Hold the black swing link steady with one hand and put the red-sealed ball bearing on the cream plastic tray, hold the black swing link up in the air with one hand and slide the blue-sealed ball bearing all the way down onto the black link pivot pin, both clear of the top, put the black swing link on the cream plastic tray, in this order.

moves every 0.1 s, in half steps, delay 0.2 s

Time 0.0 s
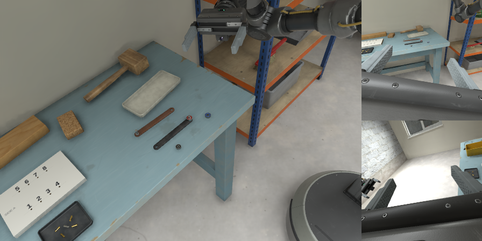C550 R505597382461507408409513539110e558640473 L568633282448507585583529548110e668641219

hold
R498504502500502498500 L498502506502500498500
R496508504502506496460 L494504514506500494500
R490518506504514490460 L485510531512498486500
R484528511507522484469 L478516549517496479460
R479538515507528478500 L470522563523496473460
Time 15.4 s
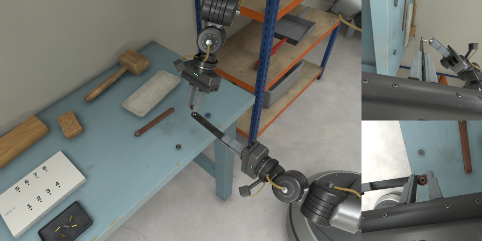C550 R491657393468590471433500574022e543571463 L513666369432501573499400500004e616658288

hold
hold
hold
hold
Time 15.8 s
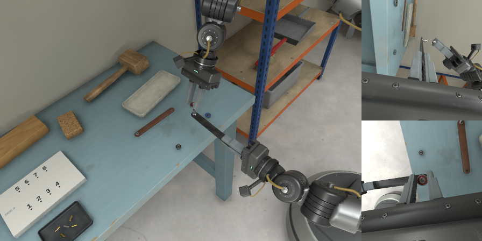C550 R491655393468590471433500574022e543570463 L513666369432500573499400500004e616658288

R500498500
R500496500e504508502 Le498508496
Re506514504 L500498500e496514492
Re508520504 Le496522490
Re508518502 L502494500e496524490
Re510520500 L502496500e494528488
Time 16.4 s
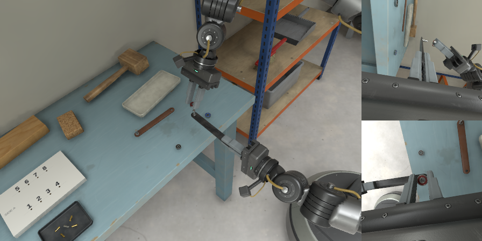C550 R491654393468590470433500574022e544571463 L513666369432501573499400500004e615660287

Re510522500 Le492530488
Re512524500 Le492530490
Re510524500 Le492530490
Re510522500 Le492530490
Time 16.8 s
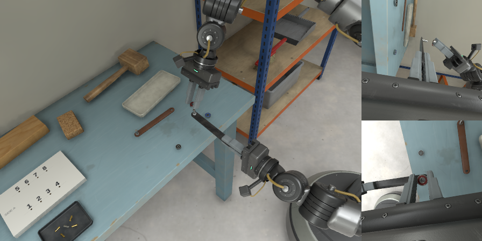C550 R491654393468590471433500574022e546575463 L513666369432501573499400500004e614665285

R502500498e510522498 Le492528492
Re510518498 Le492524494
Re508514498 L500500500e494518494
R500500500e506512500 Le496514496
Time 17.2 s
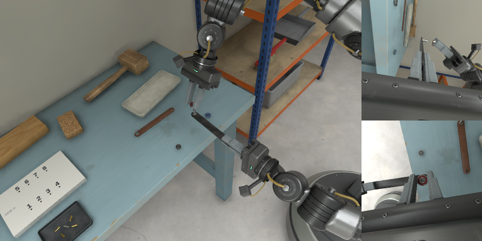C550 R491655393468590471433500574022e548580463 L513666369432501573499400500004e613670283

hold
hold
hold
hold
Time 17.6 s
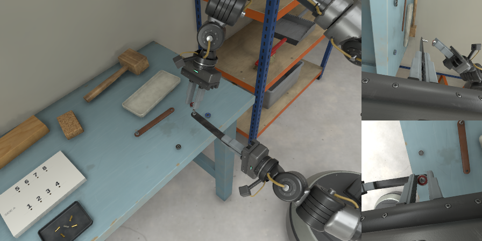C550 R491654393468590471433500574022e549582463 L513666369432501573499400500004e612673282

R500502500
R488506502500502500500
R470514507500504500500
R442528514500506500500
R417540521500510500500
